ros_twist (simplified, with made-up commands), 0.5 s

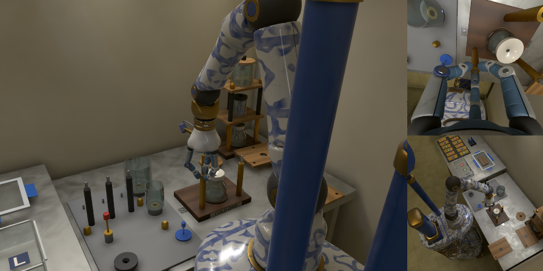R 402 -15 144, 0 0 -100, -35 -94 0, 12, tips 0 -14 145, 12 7 146, -12 7 145. Base. Camera -299 462 676, 75 -51 -43, -55 -84 3

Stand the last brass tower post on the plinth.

twist: {linear: {x: 0.000, y: 0.000, z: -0.001}, angular: {x: 0.01, y: 0.00, z: -1.45}}
gripper: {position: 0.000}
thumb: {thumb_x: 0.000, thumb_y: 0.000, thumb_z: 0.000}
index: {index_x: 0.000, index_y: 0.000, index_z: 0.000}
middle: {middle_x: 0.000, middle_y: 0.000, middle_z: 0.000}
cmd_vel: {linear: {x: 0.000, y: 0.000}, angular: {z: 0.000}}
